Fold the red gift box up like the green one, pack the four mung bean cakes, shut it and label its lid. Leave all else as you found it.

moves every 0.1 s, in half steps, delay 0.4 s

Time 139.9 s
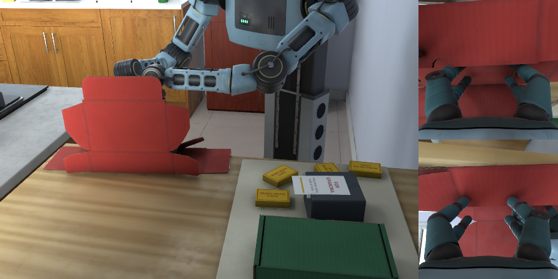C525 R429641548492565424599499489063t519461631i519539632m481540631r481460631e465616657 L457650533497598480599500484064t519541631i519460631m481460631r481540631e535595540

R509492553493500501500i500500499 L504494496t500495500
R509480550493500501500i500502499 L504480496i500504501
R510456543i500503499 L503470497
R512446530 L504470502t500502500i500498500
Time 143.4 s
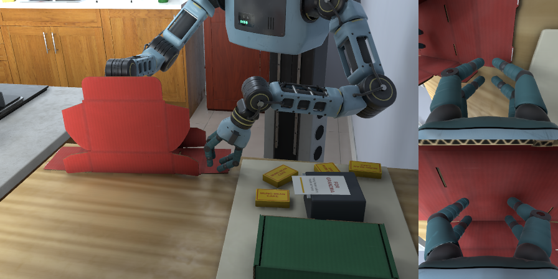C525 R435647537498598479600500490063t518460631i519540631m481540631r481460631e457602622 L499646513453587515586549487012t519514631i519486631m481486631r481514631e598607524

R498520504t501500500 L425506494
Rt501501500i500502501 L423504512
R498520504 L446504533499500501500
L474504545
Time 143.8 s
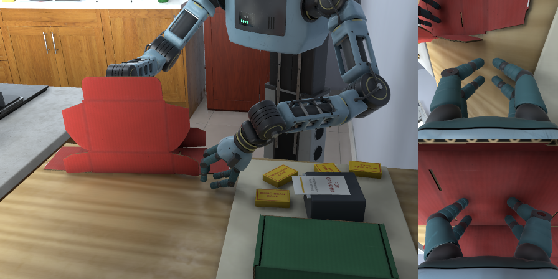C525 R436650536498598479600500490063t518459631i519539630m481540631r481460631e457602621 L494647496441577525578562492013t519514631i519486631m481486631r481515631e593606522

Rt501500501 L493502539
Ri500501502
hold
Ri500502502
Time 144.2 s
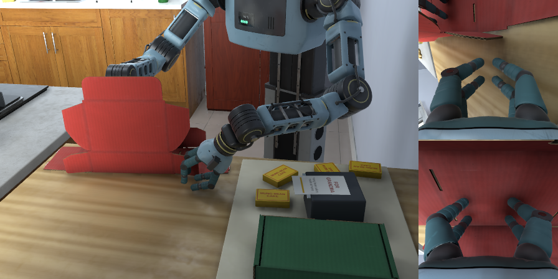C525 R435650536498598480600500491063t518460630i519540630m481540631r481460631e457602621 L483648498441576525577563492013t519514631i519486631m481486631r481515631e582606522

hold
hold
hold
L496500501
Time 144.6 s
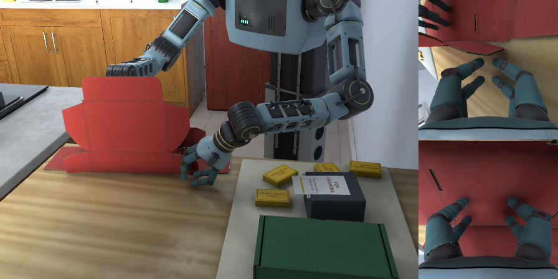C525 R436650536498598480600500491063t519460631i519539631m481540631r481460631e457602621 L483648502440576525577563492013t519514631i519486631m481486631r481515631e583608523

L493500501
hold
Ri500502502
hold
Ri500503502
Ri500503501
